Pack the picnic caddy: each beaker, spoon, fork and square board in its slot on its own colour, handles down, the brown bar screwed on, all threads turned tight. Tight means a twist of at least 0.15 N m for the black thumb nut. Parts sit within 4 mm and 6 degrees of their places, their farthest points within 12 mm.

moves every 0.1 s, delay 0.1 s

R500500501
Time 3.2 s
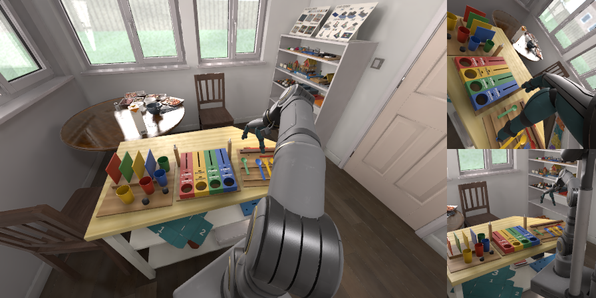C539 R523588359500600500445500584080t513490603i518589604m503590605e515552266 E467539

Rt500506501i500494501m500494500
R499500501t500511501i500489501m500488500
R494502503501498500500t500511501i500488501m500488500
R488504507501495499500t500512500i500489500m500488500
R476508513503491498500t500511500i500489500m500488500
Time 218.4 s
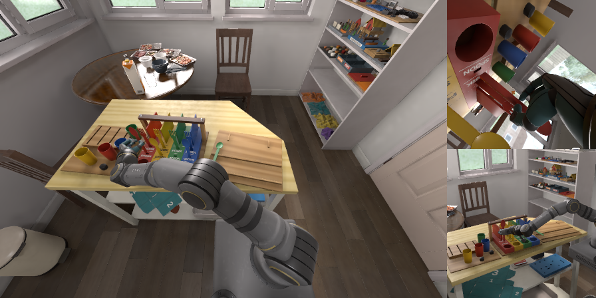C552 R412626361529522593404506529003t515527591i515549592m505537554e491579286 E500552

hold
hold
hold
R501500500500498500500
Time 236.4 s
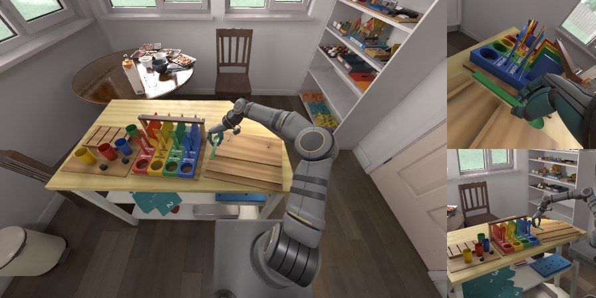C552 R490639369494598480402498520010t511528605i517550606m504551605e560578311 E500552

R477438497515495507500
R475439496516495507500
R474446496517495506500
R472455495518495506500
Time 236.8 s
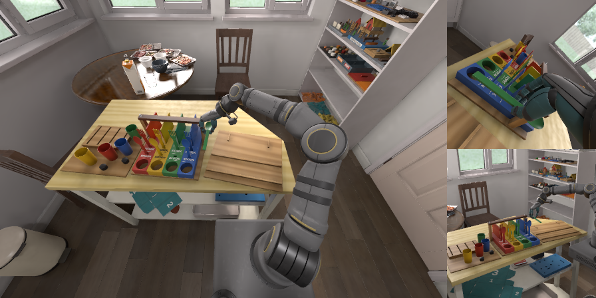C552 R483621369488599495402489514010t511528605i517550606m504551605e560572307 E500552

R471465495520496507500e501488489
R470471495521496507500
R470476494522497506500
R470478493523497505500
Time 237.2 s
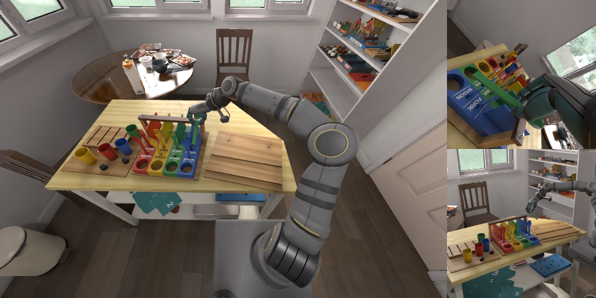C552 R472608368480596520402479504010t511528605i517550606m504551605e559566302 E500552

R471481493524498504500
R473483493524499504500
R474487492524500503500
R475489491524501502500
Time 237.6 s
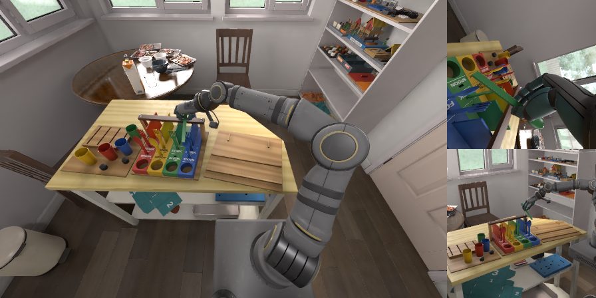C552 R462602366476586546403475496010t511528605i517550606m504551605e558562297 E500552

R477493491524502500500
R478496491524502499500
R479499492523503498500
R481501491523504498500
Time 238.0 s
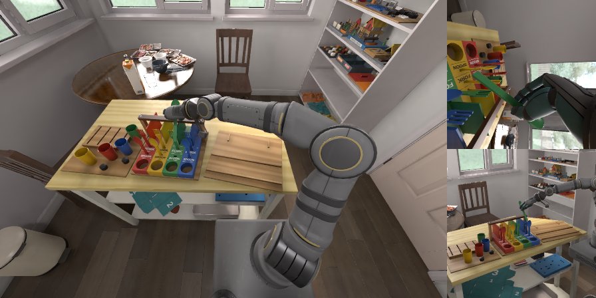C552 R455600364477572566403477492010t511528605i517550606m504551605e553557292 E500552

R483503491522505497500
R485502490521506496500
R487499491521506496500
R489495491521507496500
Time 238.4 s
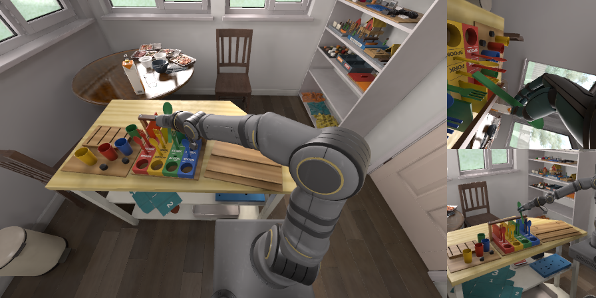C552 R448601361485552584402484492010t511528605i517550606m504551605e536549277 E500552

R492496491521508495500
R494500491521510494500
R495502490520511492500
R496503490519511492500
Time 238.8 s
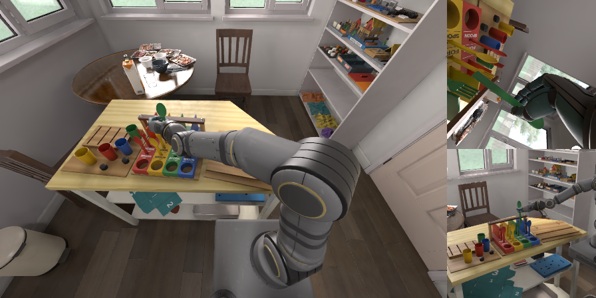C552 R446599359494533594401490498010t511528605i517550606m504551605e531549273 E500552

R497503490517510492500
R498503491514509493500
R499502493510507495500
R500501496506504497500
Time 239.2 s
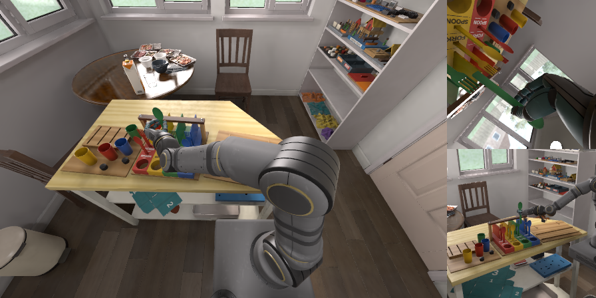C552 R445599355509513599400499509010t511528605i517550606m504551605e526550275 E500552

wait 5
R501499501
hold
hold
R502506501
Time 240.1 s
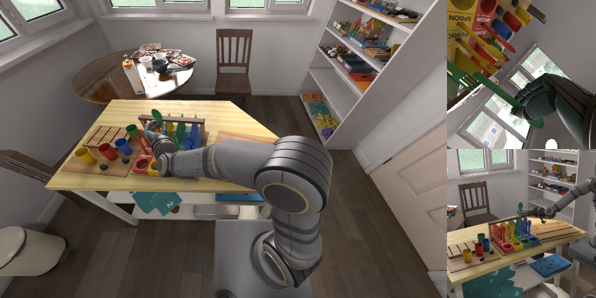C552 R445599355510510599401500510010t511528605i517550606m504551605e525550276 E500552

R502514501499500501500
R502529501499499502500
R502542501498498503500e490512524
R503552501499498503500
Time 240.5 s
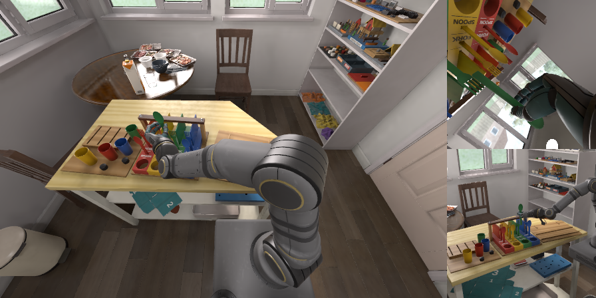C552 R445603355510511599401499510010t511528605i517550606m504551605e524551277 E500552

R502554500499498503500
R502547500499499502500
R501536500
R501523500
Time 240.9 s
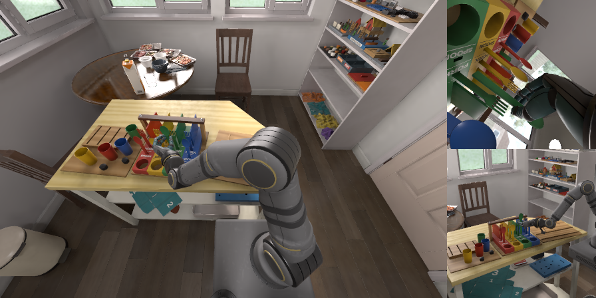C552 R445621355508513599400496508010t511528605i517550606m504551605e519557287 E500552

R501514500
R501508500
R501504501
R501502501
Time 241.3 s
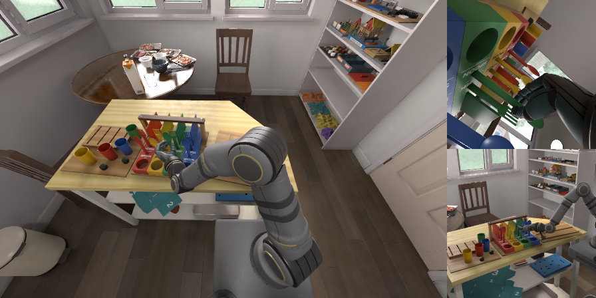C552 R445627355508513599400495508010t511528605i517550606m504551605e517560291 E500552

hold
hold
hold
R501501500
R501504500
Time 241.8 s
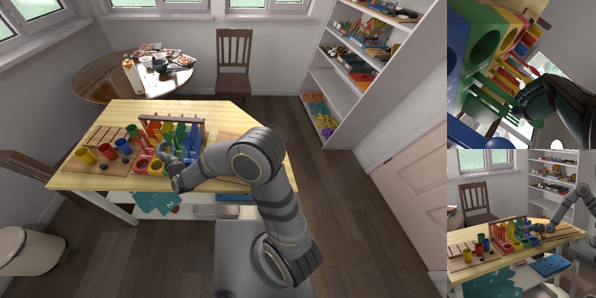C552 R445628355508513599400496508010t511528605i517550606m504551605e517560291 E500552

R501509500
R501512500
R501514500
R501515500
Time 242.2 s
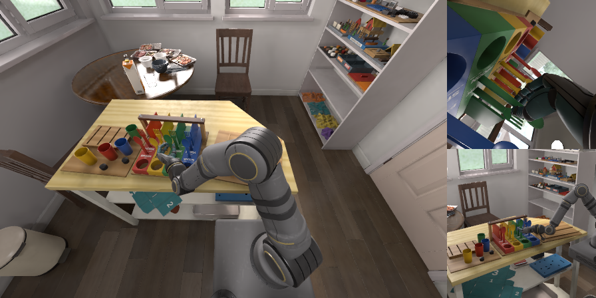C552 R445632355508513599400496508010t511528605i517550606m504551605e515562293 E500552

R501513500
R501509501
hold
R501502500
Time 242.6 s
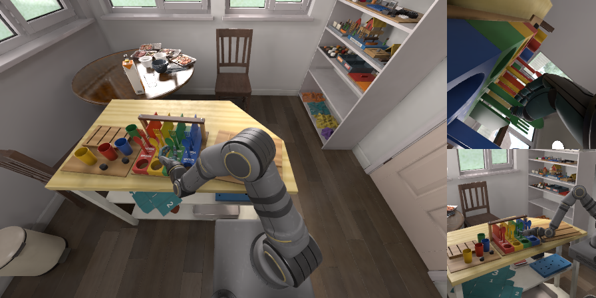C552 R445635355508513599400496508010t511528605i517550606m504551605e514564295 E500552

R501500500
hold
hold
Rt499494500i500503500m500504500
hold
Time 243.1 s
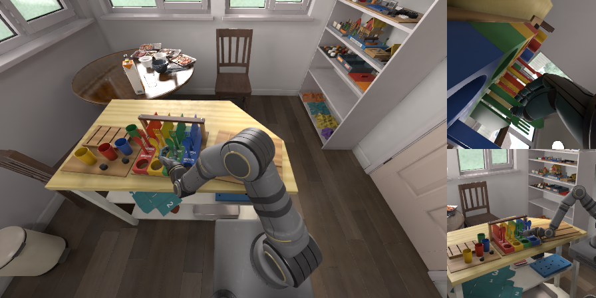C552 R445636355508513599400496508010t511528605i517550606m504551605e513565295 E500552

Rt500495500i499503500
Rt499494500i500503500m500504500
Rt500497500i500503500
Ri501503500
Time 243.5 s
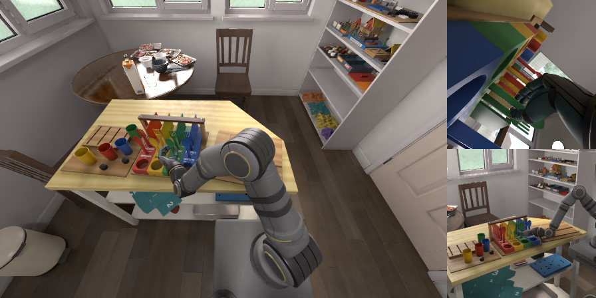C552 R445636355508513599400496508021t510522605i517554606m504556605e513565295 E500552

Ri501503500
Rt500501500
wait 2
R501499498
R501499494
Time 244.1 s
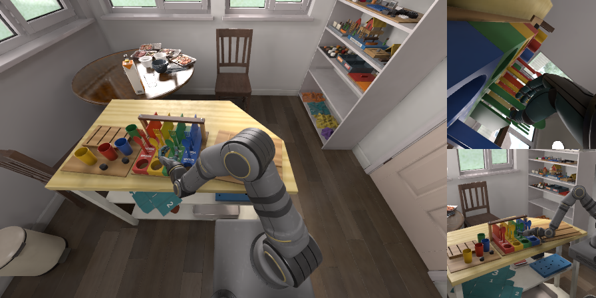C552 R445636355508513599400496508023t510522605i518558606m504558605e513565295 E500552

R500495489
R500489486
R500475487
R501461491
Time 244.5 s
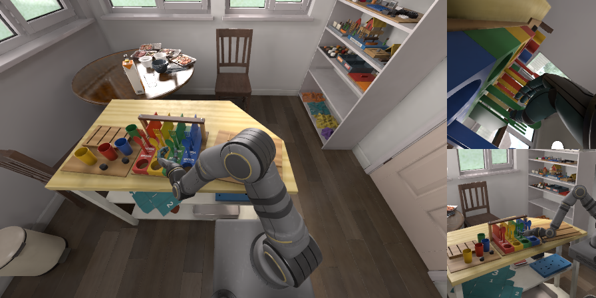C552 R445634352507513599400496508023t510522605i518558606m504558605e514563294 E500552

R501449495
R501444498
R501452500
R501465500
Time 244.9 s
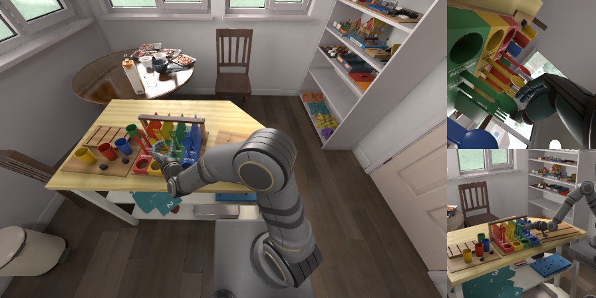C552 R445617350508513599400496508023t510522605i518558606m504558605e521554282 E500552

R501480500
hold
hold
hold
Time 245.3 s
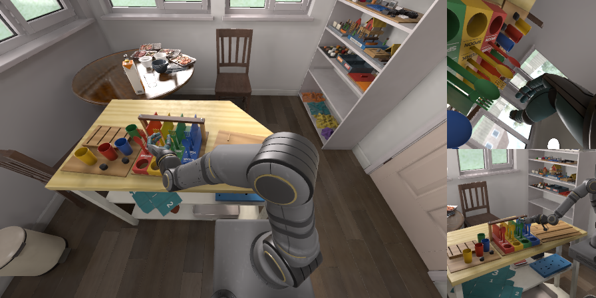C552 R445611350507513599400496508023t510522605i518558606m504558605e523552279 E500552

hold
B500502500
B500509500
R500500501 B499520499
B499532499
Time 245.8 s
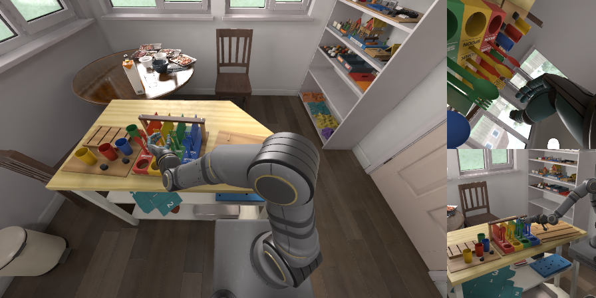C552 R443610350507513599400495508023t510522605i518558606m504558605e520552279 E500552

B499541499
B499550499
B499557499
B499563498
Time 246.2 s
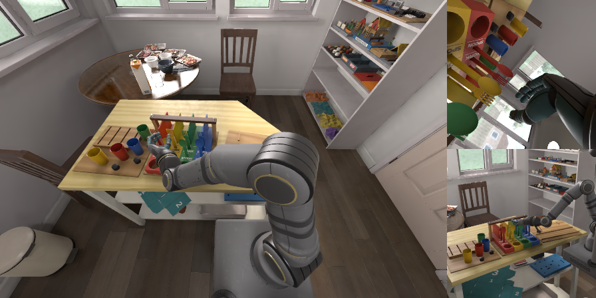C551 R441609354507513599400495508023t510522605i518558606m504558605e519551283 E500552

B498567498
B498570498
B498571499
B499570498
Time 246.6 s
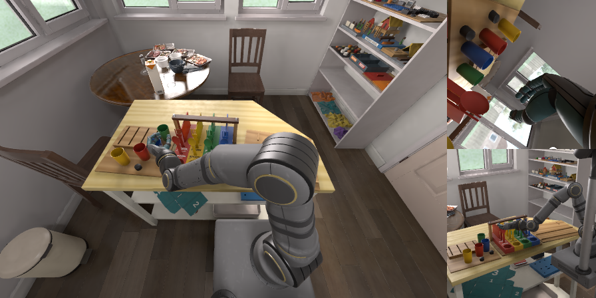C552 R433611347506513599400496507023t510522605i518558606m504558605e508552277 E500552

B499567498
B499563498
B498557499
B498549499
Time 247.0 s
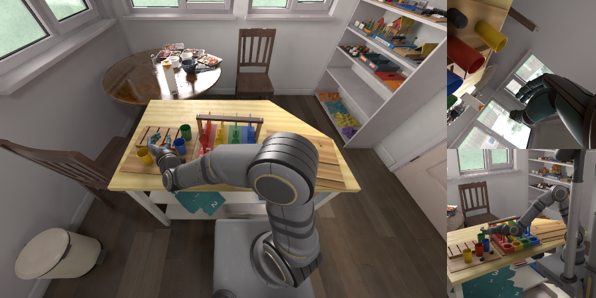C552 R439610350506513599400496507023t510522605i518558606m504558605e516551280 E500552

B499541499
B500531499
B500521499
B500510500
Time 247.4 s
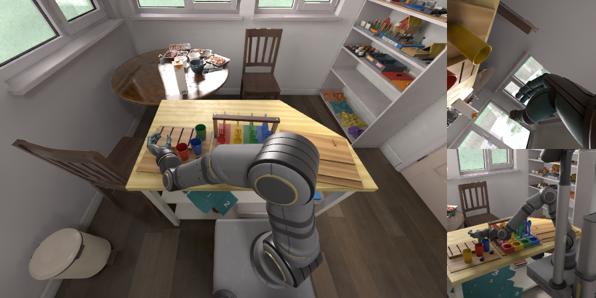C552 R441608350507513599400496507023t510522605i518558606m504558605e521549280 E500552

hold
hold
hold
hold
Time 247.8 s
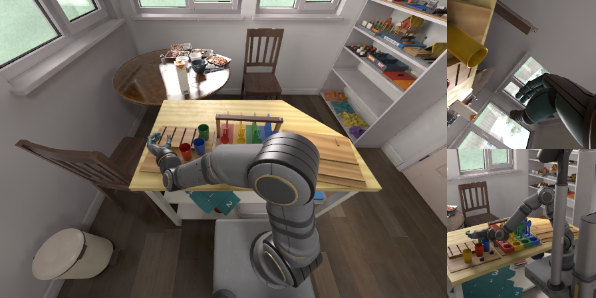C551 R441610353507513599400495507023t510522605i518558606m504558605e520551282 E500552

hold
hold
Rt503499500i500500499
R500500501499500501500t503494500i500506499m500506500
R498500502497499502500t502488500i500511500m500511500
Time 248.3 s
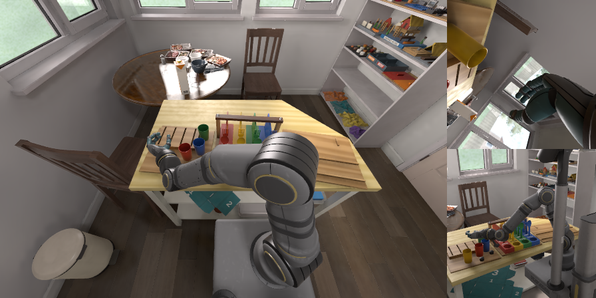C551 R441610353507513599400495507025t512520605i518558605m504559605e520551282 E500552

R496501503494497503500t501484500i500516500m500516500
R493502504489495506500t500482500i500517500m500517500
R490504506485494508500
R488505507482493509500
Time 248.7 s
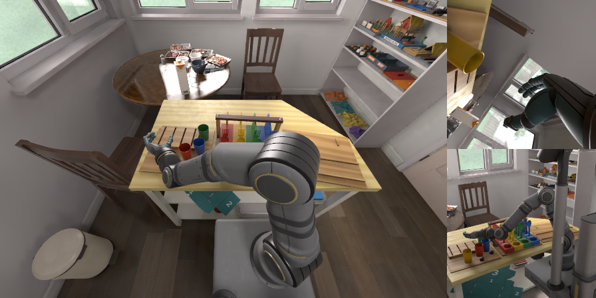C551 R439611353502521598400492504058t513504605i518575606m504575606e520551283 E500552

R488505507480493509500
R489505506479493508500
R491505505479493508500
R493506505479494507500
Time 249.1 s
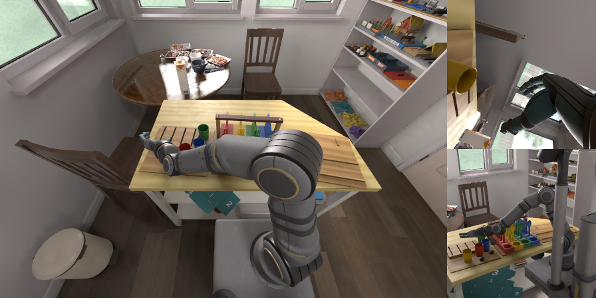C551 R433614355490545589402481499067t513499605i518579605m504579605e522551285 E500552

R495506506478495507500
R497506506478496506500
R500506505477497505500
R503507505477499503500
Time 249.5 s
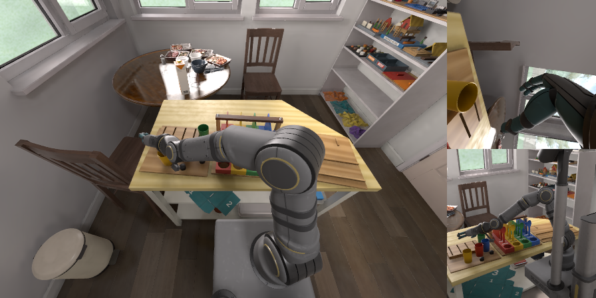C551 R432617356482565574403474500067t513499605i518579605m504579605e524552289 E500552

R505507505477500502500
R508507506477501501500
R510507507477501501500
R514507507477503500500
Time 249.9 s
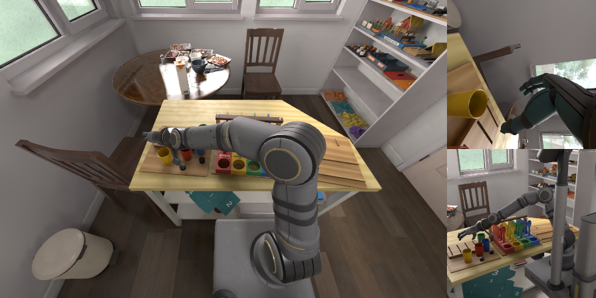C551 R434620357482582554404474508067t513499605i518579605m504579605e527554293 E500552

R516508508477504499500
R519508508477506497500
R522508509478507496500
R524507509479508495500
